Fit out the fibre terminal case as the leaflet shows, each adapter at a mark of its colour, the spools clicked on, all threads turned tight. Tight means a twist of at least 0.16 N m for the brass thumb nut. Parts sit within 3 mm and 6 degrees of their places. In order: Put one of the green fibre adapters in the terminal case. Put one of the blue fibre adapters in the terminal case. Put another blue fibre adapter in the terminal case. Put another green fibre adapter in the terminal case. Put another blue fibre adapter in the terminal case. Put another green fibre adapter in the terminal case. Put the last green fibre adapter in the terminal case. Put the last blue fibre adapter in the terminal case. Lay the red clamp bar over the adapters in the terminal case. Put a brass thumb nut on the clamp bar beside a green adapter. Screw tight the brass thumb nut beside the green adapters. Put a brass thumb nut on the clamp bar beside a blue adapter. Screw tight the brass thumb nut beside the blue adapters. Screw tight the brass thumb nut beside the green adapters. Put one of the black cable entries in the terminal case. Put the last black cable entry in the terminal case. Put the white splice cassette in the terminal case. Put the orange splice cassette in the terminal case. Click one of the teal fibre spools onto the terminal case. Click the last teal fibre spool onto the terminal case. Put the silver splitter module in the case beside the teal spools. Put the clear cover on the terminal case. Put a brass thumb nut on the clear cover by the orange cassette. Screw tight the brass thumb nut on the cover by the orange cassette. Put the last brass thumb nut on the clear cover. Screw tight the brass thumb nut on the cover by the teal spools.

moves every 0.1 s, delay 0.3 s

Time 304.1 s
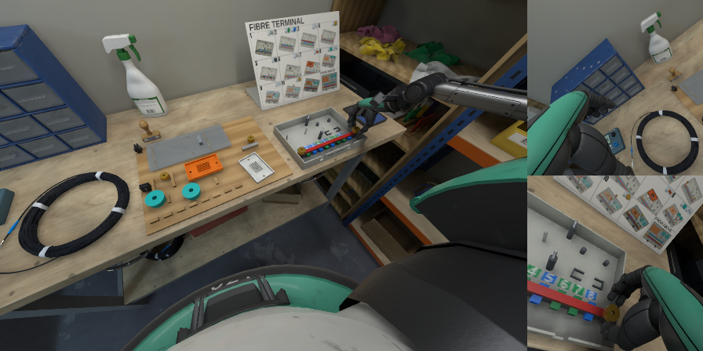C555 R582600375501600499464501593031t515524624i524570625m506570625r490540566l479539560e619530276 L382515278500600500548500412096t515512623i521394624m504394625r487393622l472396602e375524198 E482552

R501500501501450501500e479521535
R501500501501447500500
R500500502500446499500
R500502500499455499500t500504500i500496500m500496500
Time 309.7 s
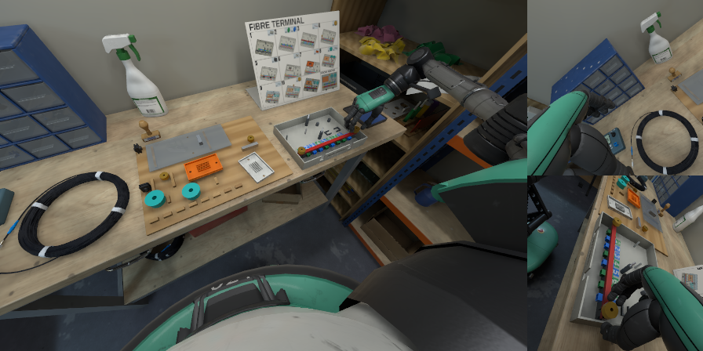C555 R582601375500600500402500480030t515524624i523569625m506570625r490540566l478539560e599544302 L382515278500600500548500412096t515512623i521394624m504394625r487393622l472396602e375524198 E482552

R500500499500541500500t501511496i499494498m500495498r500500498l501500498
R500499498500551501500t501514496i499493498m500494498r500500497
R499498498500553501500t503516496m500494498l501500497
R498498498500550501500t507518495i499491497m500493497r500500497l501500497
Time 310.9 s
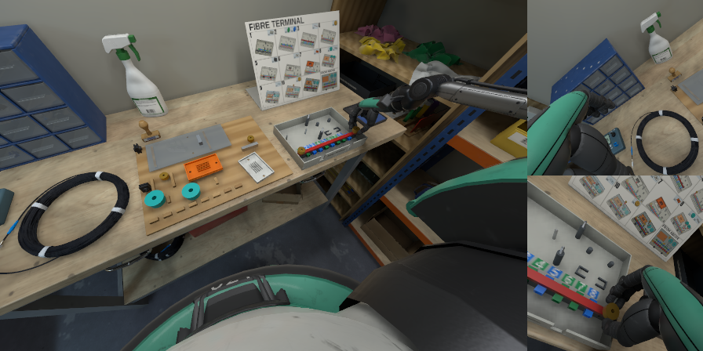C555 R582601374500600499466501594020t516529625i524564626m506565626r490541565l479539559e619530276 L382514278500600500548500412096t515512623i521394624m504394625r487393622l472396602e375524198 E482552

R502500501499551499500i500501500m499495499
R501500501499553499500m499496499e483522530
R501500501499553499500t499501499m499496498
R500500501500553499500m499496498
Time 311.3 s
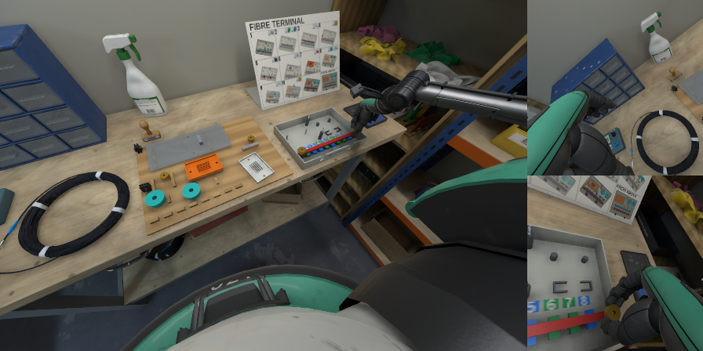C555 R582600375499600500526500596020t516530625i523563626m507566626r490540566l479539560e618532278 L382515278500600500548500412096t515512623i521394624m504394625r487393622l472396602e375524198 E482552

R500500501499549499500t500500499i500502499m500499498
R500499501499531499500t501495499i500506499m500506499
R499499501499507499500t502495499i500506500m500507499
R500499500500479499500t501496500m500506500
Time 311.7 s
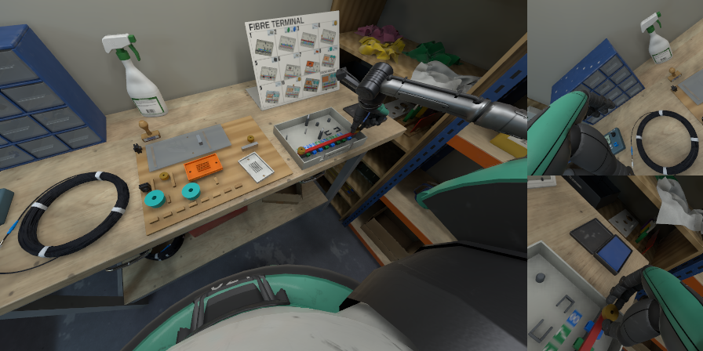C555 R582600375499600501580501560020t514528625i523564626m506563625r490540566l479539560e610541291 L382514278500600500548500412096t515512623i521394624m504394625r487393622l472396602e375524198 E482552

R500499498500458500500m500503501
R500499497500448500500
R499499497500445500500
R499500498500445501500
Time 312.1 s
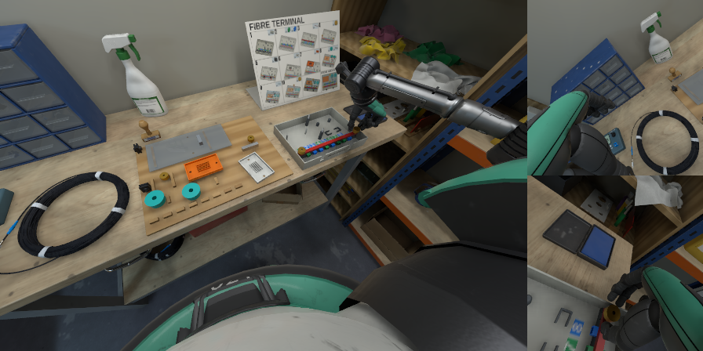C555 R582600375500600500592500539030t515524624i523569625m506569624r490540566l479539560e607544294 L382515278500600500548500412096t515512623i521394624m504394625r487393622l472396602e375524198 E482552

R499500499501447501500
R499499499501452501500
R501499499501457501500
R502499500501460501500
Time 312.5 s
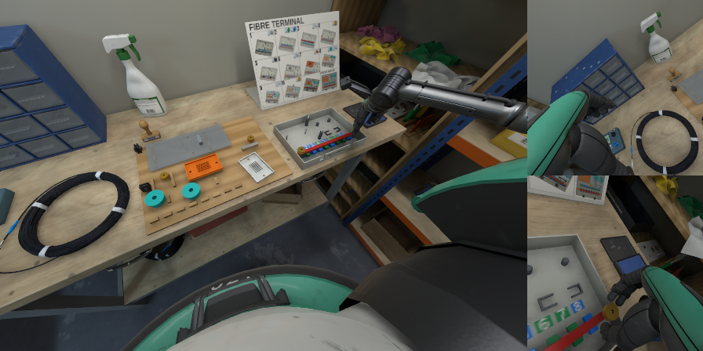C555 R582600375501600499540501591032t515523624i523570625m506570625r490540566l479539560e617534281 L382514278500600500548500412096t515512623i521394624m504394625r487393622l472396602e375524198 E482552

R502499501502462501500
R502499501501463501500
R501499501501461501500
R500500501501458501500
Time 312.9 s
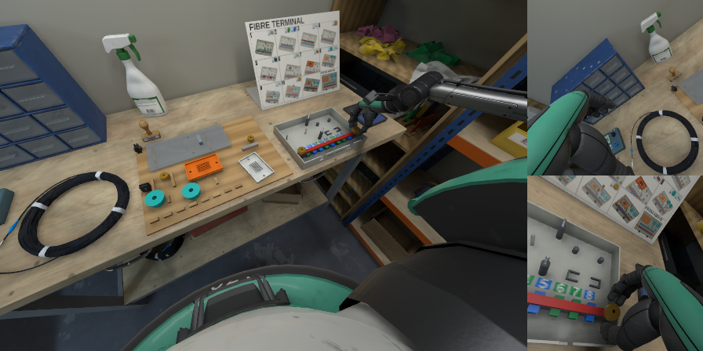C555 R582600374501600499485501599032t515523624i523570625m506570625r490540566l479539560e620530276 L382515278500600500548500412096t515512623i521394624m504394625r487393622l472396602e375524198 E482552

R500500501501460501500
R500500501501474501500
hold
hold
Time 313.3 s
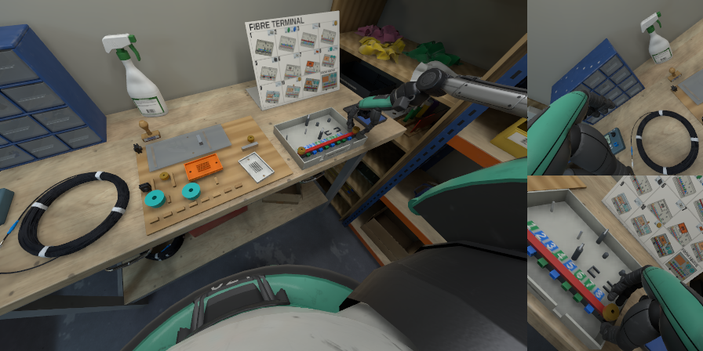C555 R582600374500600500429500570032t515523624i523570625m506570625r490540566l479539560e618533279 L382514278500600500548500412096t515512623i521394624m504394625r487393622l472396602e375524198 E482552

R500499499
hold
hold
R501499499
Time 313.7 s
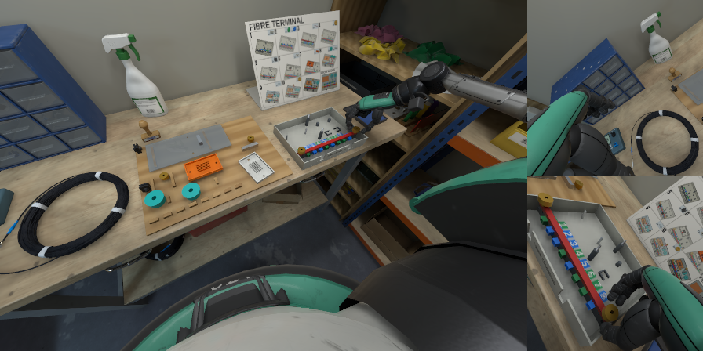C555 R582600374499600501415499552032t515523624i523570625m506570625r490540566l479539560e616536283 L382515278500600500548500412096t515512623i521394624m504394625r487393622l472396602e375524198 E482552

hold
hold
hold
hold
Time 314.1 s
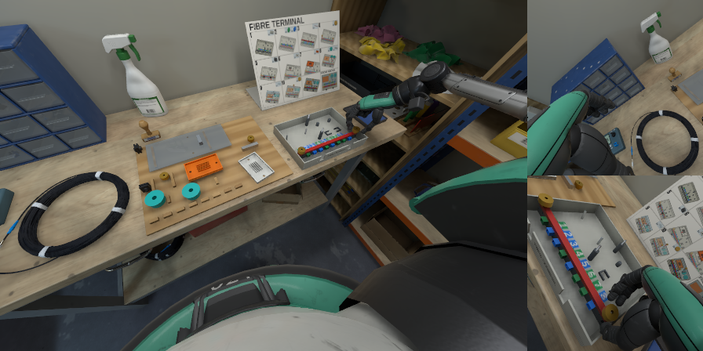C555 R582600374499600500415499552032t515523624i523570625m506570625r490540566l479539560e616536283 L382515278500600500548500412096t515512623i521394624m504394625r487393622l472396602e375524198 E482552

R500502500t500503500i500497500m500497500
R500503501500501499500t500505500i500495500m500495500
Ri500495500
R499500500500504500500t500504500i500496500m500495500
R499500499500518500500m500499500
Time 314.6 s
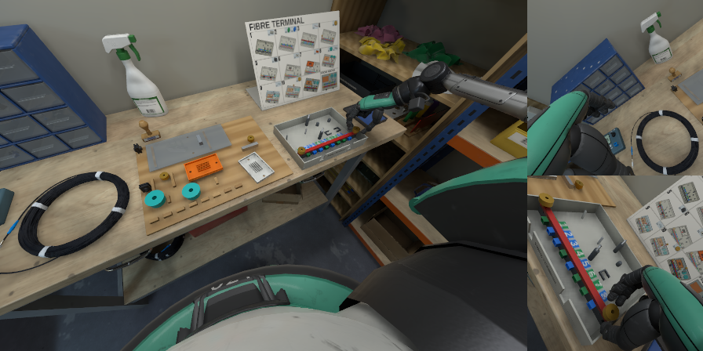C555 R582601374499600500415499552029t515525624i523568625m506569625r490540566l479539560e616536283 L382515278500600500548500412096t515512623i521394624m504394625r487393622l472396602e375524198 E482552

R500500499499533500500t501512497i500494498m500494498r500500498l500500498
R500499499500539500500t501519494i499491497m500491496r500500497
R499499499500538501500i499491497l501500497
R499499500500537501500t502515495r500500497l501501497
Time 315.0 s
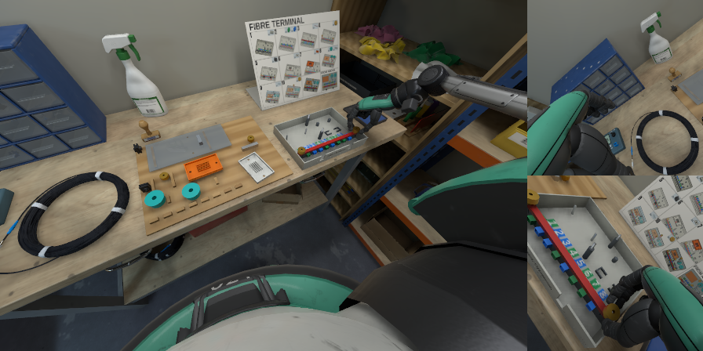C555 R582601374500600500421500561020t515529624i523564625m506565625r490540566l479539560e617535281 L382515278500600500548500412096t515512623i521394624m504394625r487393622l472396602e375524198 E482552

R498499500500537500500t503513496r500500497
R498499500499538500500t503512496i499493498m499492497l500500498
R499498500499540500500t503510497i499494498m499493498r500500497l500500498
R500499500499545499500i499495499l500500498
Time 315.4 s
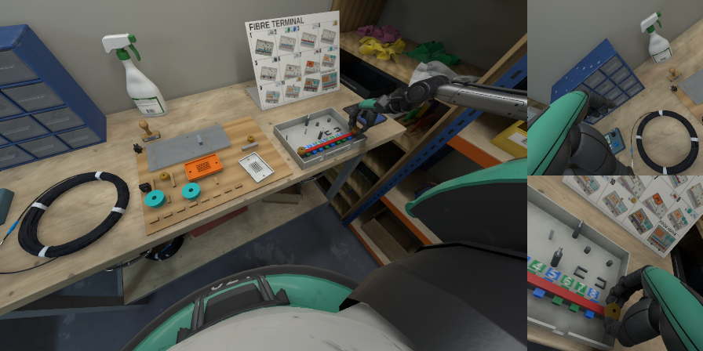C555 R582601374500600500471500596016t514532623i524562625m506564625r490540562l479540556e619530276 L382514278500600500548500412096t515512623i521394624m504394625r487393622l472396602e375524198 E482552

R500500500500550499500t505510497i499496499m500494498r500501497l500501498
R500499501500553499500t503509498l500501498e484522529
R501499501499554499500t503508498l500501498
R501499501498554499500t502508498i499496499m500495499r499501498
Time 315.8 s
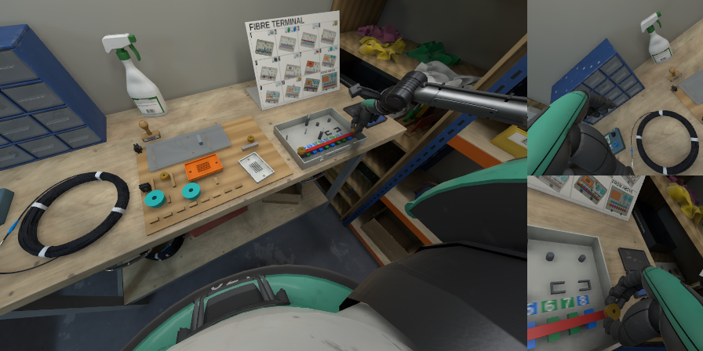C555 R582601374500600500531500595016t515532624i524562625m506564625r491540559l479540554e619532278 L382515278500600500548500412096t515512623i521394624m504394625r487393622l472396602e375524198 E482552

R501498501499552499500t501507498i499497499m500496499r499501499
R501498500499536499500t500503500i500499500m500499500r500501500
R501498500499514499500t500500499i500501500m500501500r501499501l500500501
R500498499499485500500t501499500i500502500m500502500
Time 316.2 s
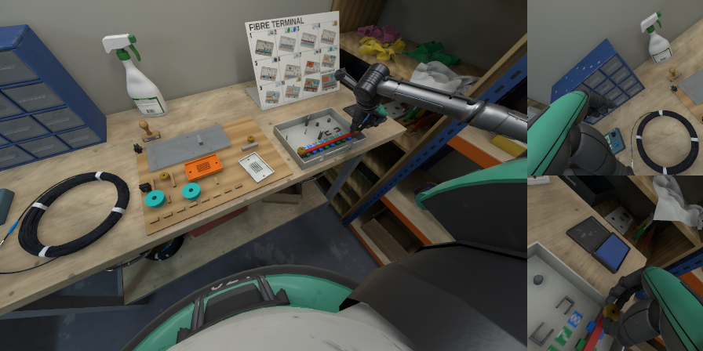C555 R582601375499600501583500556017t516530624i524561625m506563625r490541557l478541552e610541290 L382515278500600500548500412096t515512623i521394624m504394625r487393622l472396602e375524198 E482552

R500498499500461500500t501499500i500503500m500502500
R500499497500449500500t500498500i500503500m500502499
R499500497500446500500t500496500i500505500m500504500
R499500498500446501500m500502500
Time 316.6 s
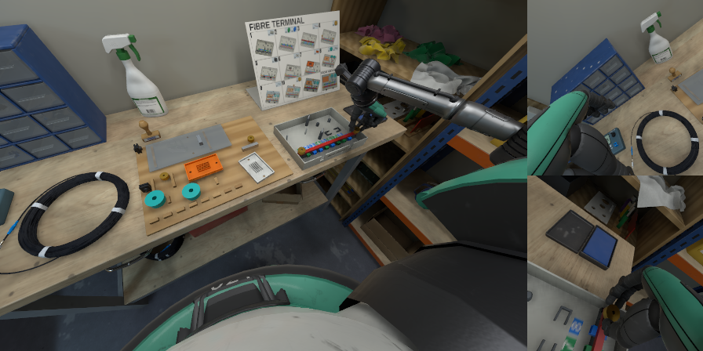C555 R582600375500600501590500543020t516529624i524562625m506565625r491541558l478541552e607545294 L382515278500600500548500412096t515512623i521394624m504394625r487393622l472396602e375524198 E482552

R499500498500447501500i500504500m500502500r500499502l501499502
R500500498500451501500t500499500m500501500r499499504l501498503
R501500499501457501500l500499502
R501499500501460501500i500501500r499501505l500499502
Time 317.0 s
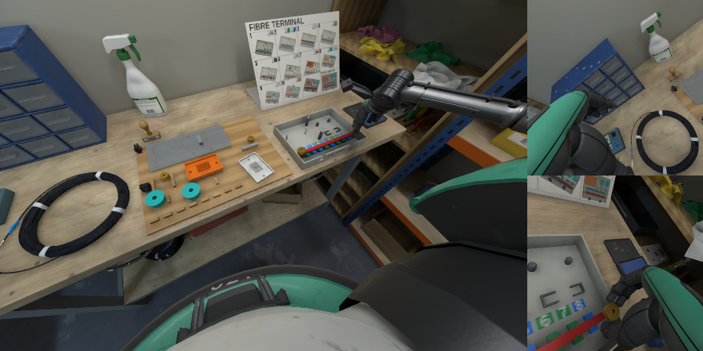C555 R582600375500600500536500593028t516525624i524567625m506569625r491541558l478541552e617535281 L382515278500600500548500412096t515512623i521394624m504394625r487393622l472396602e375524198 E482552

R501499500501462501500t499499500l500500502
R502499501501463501500r500501503
R502500501501463501500r500500502l500500502
R501500501501460501500r500500502l500500502
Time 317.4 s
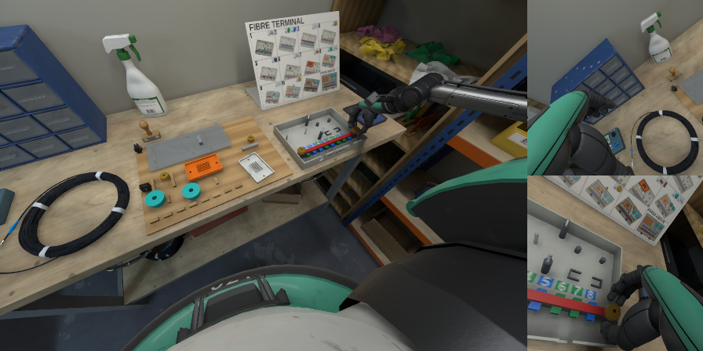C555 R582601374501600499481501598030t516525624i524569625m506569625r490540562l478540555e620530276 L382515278500600500548500412096t515512623i521394624m504394625r487393622l472396602e375524198 E482552

R500500500501458500500
R500500501501453500500l500500502e484520529
R501500501500449500500l501500501
R501500502500447500500
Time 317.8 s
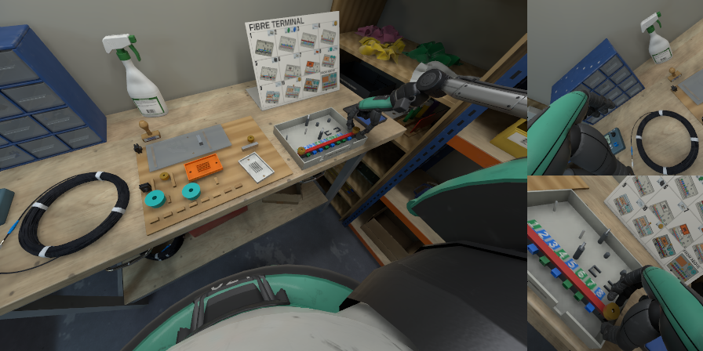C555 R582601374500600500427500569031t515524624i524570625m506569625r490540566l478539558e618532279 L382515278500600500548500412096t515512623i521394624m504394625r487393622l472396602e375524198 E482552

R501502500500448499500t500501500m500499500
R500501500500464499500t500504500i500496500m500496500
R500500500499484499500
R501500499499497499500t500504500m500496500
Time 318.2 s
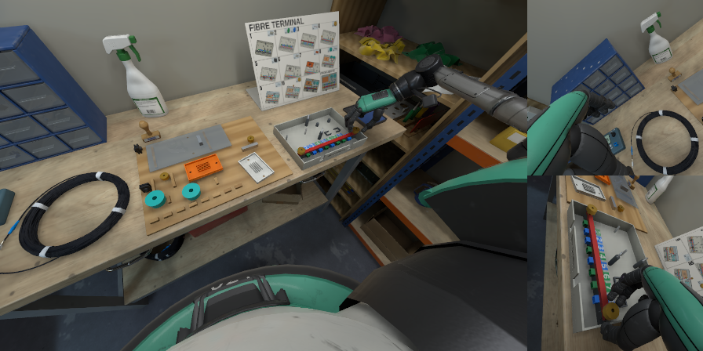C555 R582601374499600501400499504031t515524624i524570625m506569625r490541566l479539559e609542292 L382515278500600500548500412096t515512623i521394624m504394625r487393622l472396602e375524198 E482552

R500500499500502499500t500504500i500496500m500497500
R500500499500518499500t501505499i499498500m500498499
R500500499499538500500t502516495i499493498m500493497r500500497l500500498e533488467
R500500499499550500500t502521493i498491497m500491496
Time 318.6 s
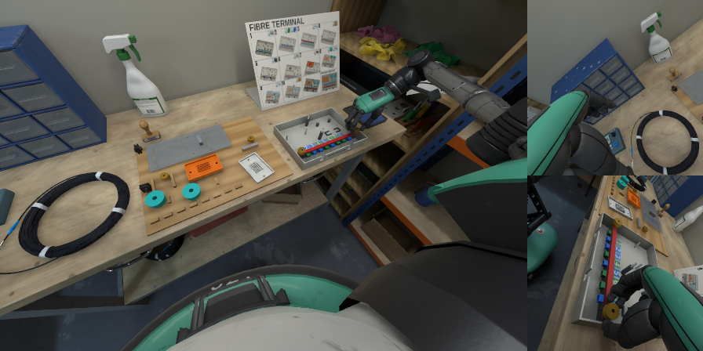C555 R582601374499600500402499481022t515528624i524566625m506565625r490541566l479539559e600544301 L382515278500600500548500412096t515512623i521394624m504394625r487393622l472396602e375524198 E482552

R499499498500553501500t504520493r500500497l501500497
R498499497500551501500t506520494i498490498m499490497r500500497l501500498
R498498497500547501500t508518495i499491498m499492498r500500497l501501498
R497498497500543501500t510515496r500500497l500500498
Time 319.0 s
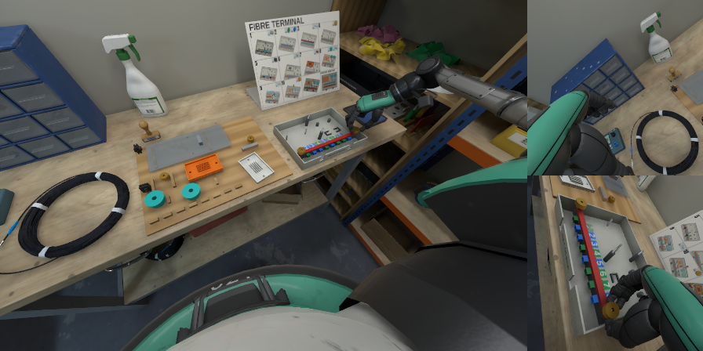C555 R582601374501600500406501533018t509531623i524564625m506563624r490541564l479539558e611540290 L382515278500600500548500412096t515512623i521394624m504394625r487393622l472396602e375524198 E482552

R496499497500539501500t509493503i500499500m501506503r500500502l500500504
R495499498500537501500t510492503m501508503
R495499498501526501500t512492503m501508503
R496499499t510497501i500499500r500500502l500500501
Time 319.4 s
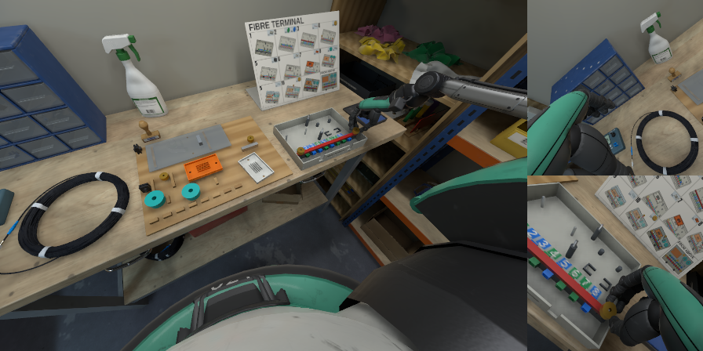C555 R583601374501600499440501580009t507536622i524563625m506558623r490540561l479540555e618532278 L382515278500600500548500412096t515512623i521394624m504394625r487393622l472396602e375524198 E482552

R499500500500503500500r500500502
Rt499502500m500499499r500500502
Rt496503499m500498499
Rt495500499i500503500m500501499
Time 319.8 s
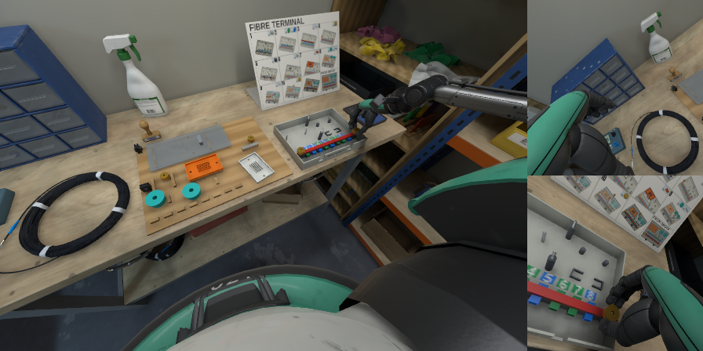C555 R582601374500600500473500596022t519527625i524563625m507565626r490540564l479540559e620529275 L382515278500600500548500412096t515512623i521394624m504394625r487393622l472396602e375524198 E482552

Rt495494499i500508500m500506500
Rt496493499
hold
Rt500499500
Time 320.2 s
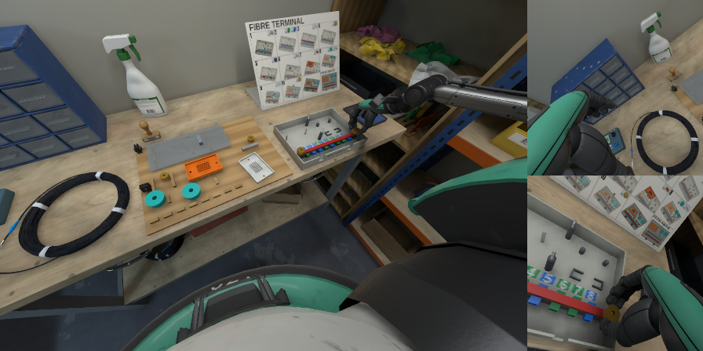C555 R582601374500600500473500596023t517527625i524564626m507565625r490540566l479539559e620530275 L382515278500600500548500412096t515512623i521394624m504394625r487393622l472396602e375524198 E482552

Rm500502500
hold
Rm499502500
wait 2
R501500499500497500500t501502500i500498500m500499500
R501500498500494500500t501509499i499495499m500496499r500500499l500500499
Rt502521495i499489498m500490497r500500497l500500497
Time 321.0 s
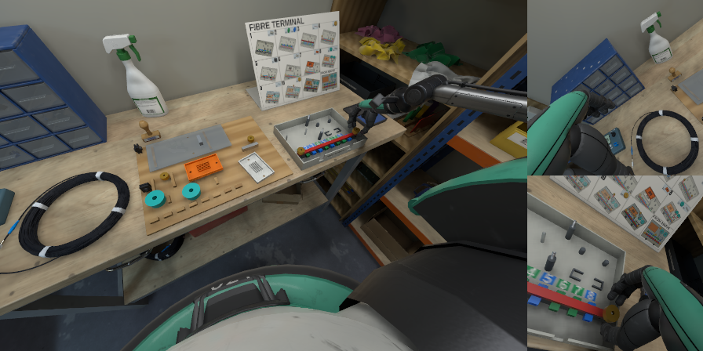C555 R582601374500600500473500596034t514522624i524571626m506571625r490540566l479539559e620530275 L382515278500600500548500412096t515512623i521394624m504394625r487393622l472396602e375524198 E482552

Rt503533488i498483495m500484494
Rt504534484i498482494m500483493r500500497
Rt504533485i498482494m500485495r500500497l501501498
Rm499484494l501501498
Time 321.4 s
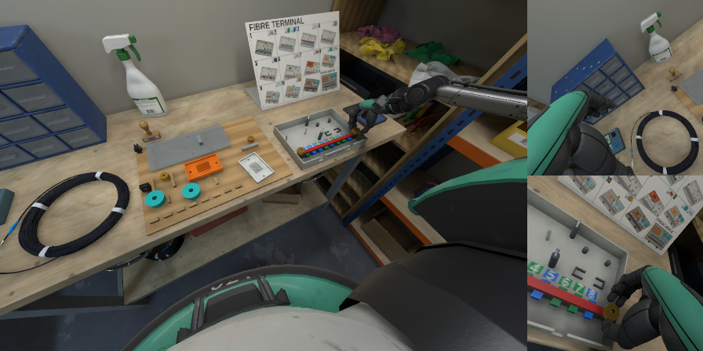C555 R582601373500600500468500595021t515530623i523566625m506567624r490540565l479540558e620529275 L382515278500600500548500412096t515512623i521394624m504394625r487393622l472396602e375524198 E482552

R499499500r500500497l501501498
Rt505533483r500500497l500500498
R500500500500501500500l500500498
R499500500500505500500t505533484r500501497l500500498
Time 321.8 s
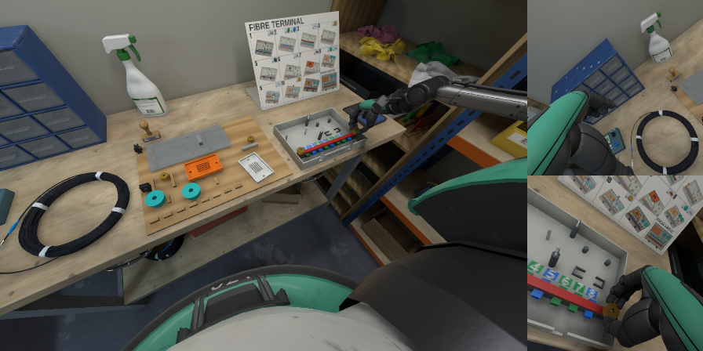C555 R582601373500600500468500595015t515533623i524563625m506564624r490540562l479540556e620529275 L382515278500600500548500412096t515512623i521394624m504394625r487393622l472396602e375524198 E482552

R499500501500511500500
R499500501499514500500
R499500501499515500500r499501499l500501499
R498500501500514500500
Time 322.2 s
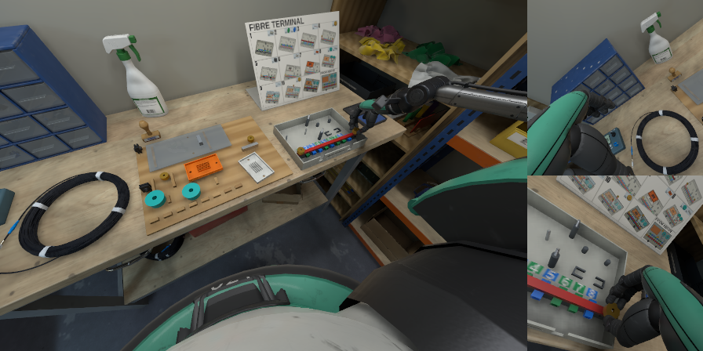C555 R582601373500600500469500595014t516533623i524562625m505563624r490540559l479540553e620529275 L382515278500600500548500412096t515512623i521394624m504394625r487393622l472396602e375524198 E482552

R498500501500514500500
R498500501499515500500r500502499
R498500501499514500500
R499500501500509500500
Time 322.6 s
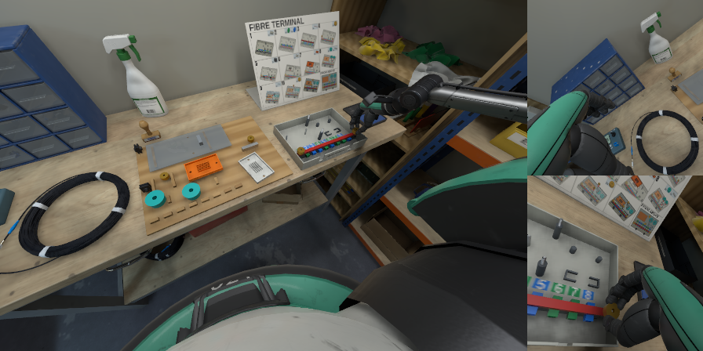C555 R582601373500600500491500600014t516533623i524562624m505563624r490542556l478541552e620529275 L382515278500600500548500412096t515512623i521394624m504394625r487393622l472396602e375524198 E482552

hold
hold
hold
R499500501499503500500
